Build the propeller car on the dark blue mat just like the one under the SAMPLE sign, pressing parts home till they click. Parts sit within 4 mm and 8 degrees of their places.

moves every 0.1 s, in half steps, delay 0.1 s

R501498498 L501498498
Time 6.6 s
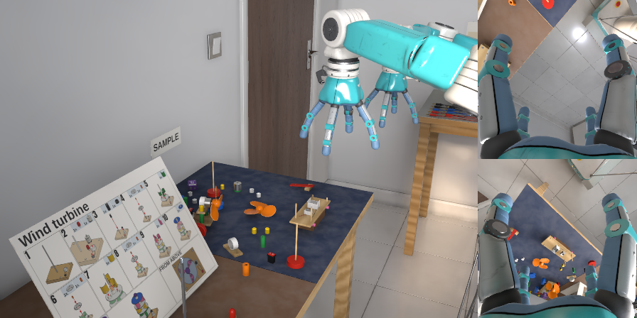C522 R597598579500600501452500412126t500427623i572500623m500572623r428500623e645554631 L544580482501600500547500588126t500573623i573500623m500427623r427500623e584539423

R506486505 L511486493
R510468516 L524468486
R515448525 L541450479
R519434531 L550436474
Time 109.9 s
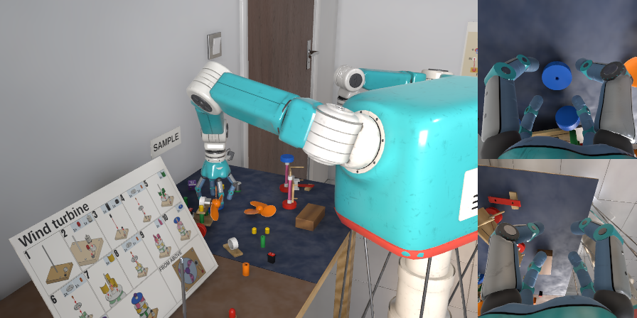C522 R573629601500600500538500408048t500469623i531500623m500531623r469500623e643586618 L477663582500600500596500529062t500537623i538500623m500462623r462500623e480563524

L501518498t500495500i495500500m500505500r506500500
Lt500495500i495500500m500505500r506500500
Lt500495500i495500500m500505500r506500500
Lt500495500i495500500m500505500r506500500
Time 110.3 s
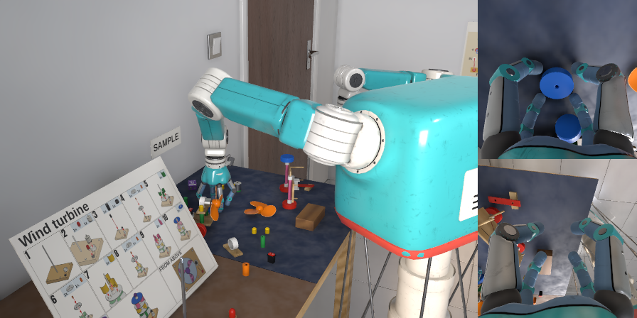C522 R573629601500600500538500408048t500469623i531500623m500531623r469500623e643585618 L477667582500600500596500529050t500531623i532500623m500468623r468500623e480567525

Lt500495500i495500500m500505500r506500500
Lt500495500i495500500m500505500r506500500
Lt500495500i495500500m500505500r506500500
Rt500496500i504500500m500504500r496500500 Lt500499500i495500500m500501500r506500500
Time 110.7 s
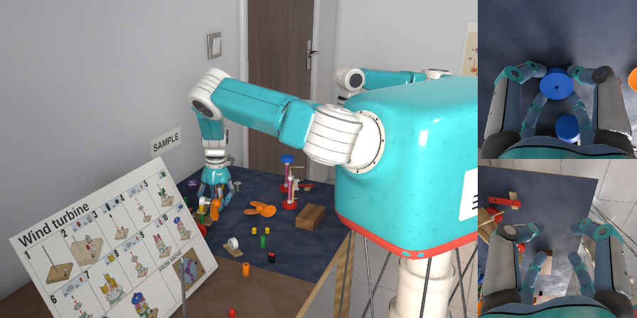C522 R573629601500600500538500408048t500469623i531500623m500531623r469500623e643586618 L477667582500600500596500529040t500526623i527500623m500473623r473500624e480567525

R498494499495504506500t500487500i513500500m500513500r487500500 Lt500497499i496500499m500504499r505500499
R498492499489508514500t500487500i513500500m500513500r487500500 L501500498500502500500t500492496i488500495m500512495r512500495
R497490500485510521500m500510500 Lt500486494i481500491m500519492r519500491
R497488500483512524500 L500498500502500501500t500486494i480500491m500521491r520500491
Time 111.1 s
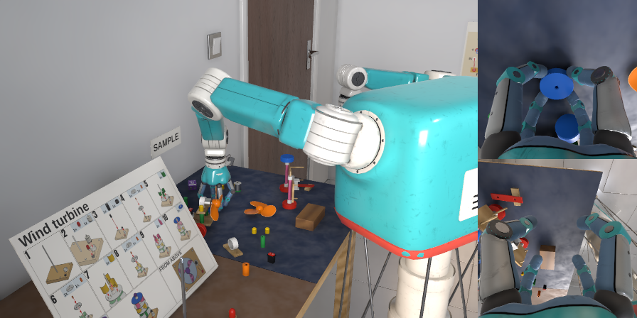C522 R573629601493600495535497406071t500457623i542500623m500541623r459500623e645587618 L477667582500600500596500528037t500524623i526500623m500474623r475500623e480567525

R496488499480514528500 L500498500r520500491
R494488501479514529500 L501494498
R494488501479514529500 L501474498501500498500m500519492
R496488499480514528500 L506452499501498496500
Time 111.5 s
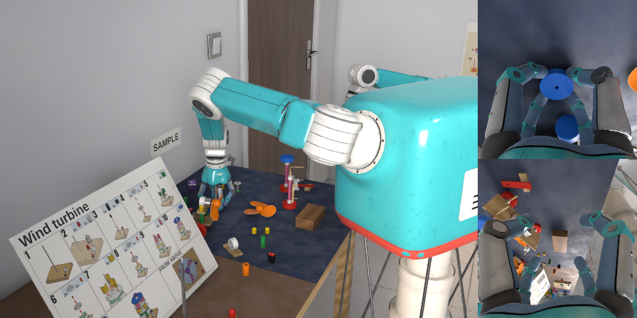C522 R571627601472594482527490404075t500456623i544500623m500544623r456500623e655592618 L477666582500600501596500528036t500524623i525500623m500474623r476500623e480567525

R496488499478514526500 L523444501506498487500
R494490501476514527500 L543450501513496477500
R494490501476512527500 L550458502517496470500e477482465
R496490499476512527500 L554462503517496467500
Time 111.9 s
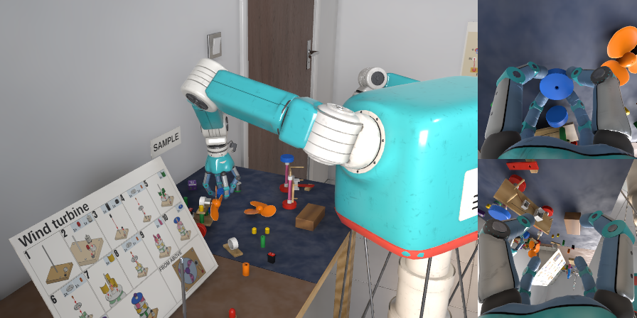C522 R569625601451582471520478405075t500456623i544500623m500544623r456500623e663599617 L484656583512599508594486530037t500524623i525500623m500474623r476500623e477561520

R496488499474512525500 L554464503517496467500
R494490501474510525500 L554466503517494467500
R494490501474510525500 L554466503518494466500
R494490501473510524500 L554464503518496466500
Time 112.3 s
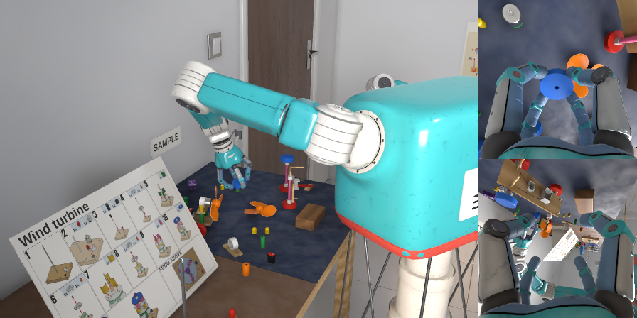C522 R567622601435565461518464409075t500456623i544500623m500544623r456500623e670607613 L496648584535591521587460530037t500524623i525500623m500474623r476500623e472560513

R496490499473508524500 L554466503515496466500
R494490498471506526500 L554466503515496466500
R493490499470506524500 L554466503515496466500
R493490499471506523500 L554466503515496466500
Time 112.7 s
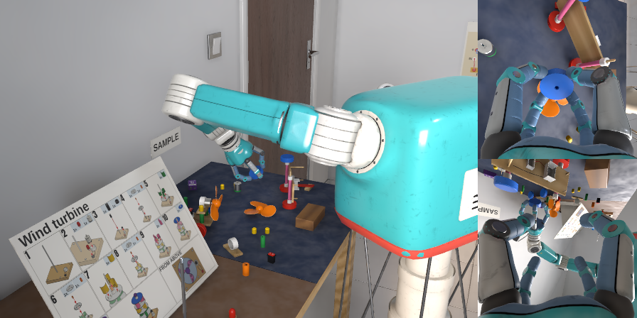C522 R566620600422542454521448417075t500456623i544500623m500544623r456500623e674617607 L508641586556577532572436527037t500524623i525500623m500474623r476500623e467565506

R494490501471504523500 L554466503515496466500
R496492499471504523500 L556466504515496466500
R494492498471504523500 L556468504515498466500
R494492498472504521500 L556468504515498466500
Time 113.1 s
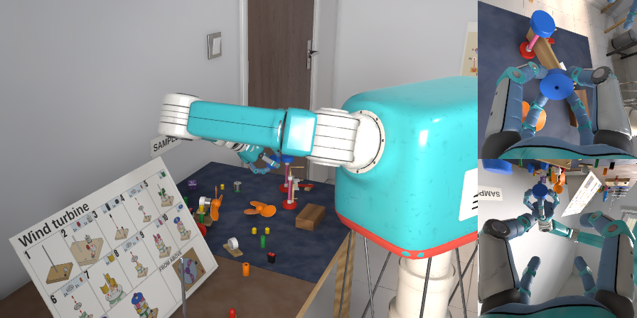C522 R564618601415518450528435429075t500456623i544500623m500544623r456500623e673627600 L520633587571556541553418521037t500524623i525500623m500474623r476500623e465573501

R494492498478502518500 L557466503515498466500
R496494499484502513500e493520484 L557466503515498466500e502554494
L557468503514500465500
R501498498499500502500 L556468504514500465500
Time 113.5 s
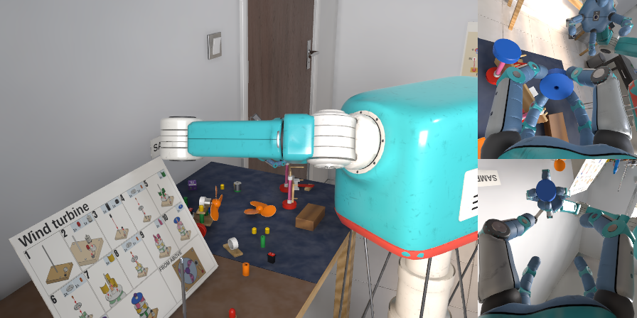C522 R563617600413500450535429439075t500456623i544500623m500544623r456500623e671634594 L532626588582532547530405512036t500524623i525500623m500474623r476500623e464584499

R501496498 L553468505514498467500
L550470505513498469500
L542476503510500475500
L533482501508500481500
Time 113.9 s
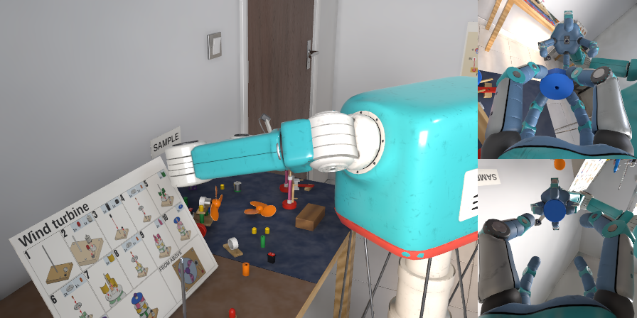C522 R563617600413500450535429439075t500456623i544500623m500544623r456500623e671635594 L543619590586507550506400503036t500524623i525500623m500474623r476500623e467599499

L518488500
hold
hold
hold
R480500484t500505500i495500500m500495500r505500500
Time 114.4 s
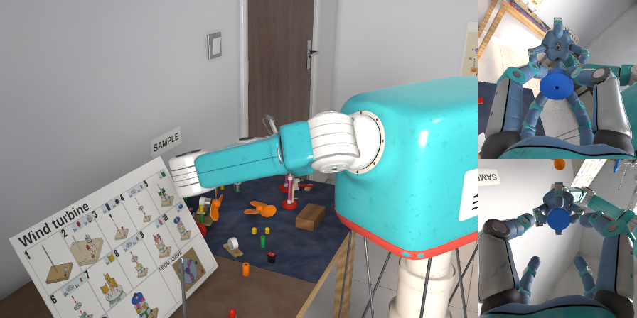C522 R563617600413500450535429439075t500456623i544500623m500544623r456500623e671634594 L546617590587500550500400500036t500524623i525500623m500474623r476500623e469604499

R460504470499502502500
R451504465t500505500i495500500m500495500r505500500
R451504468t500505500i495500500m500495500r505500500
R458500473t500505500i495500500m500495500r505500500
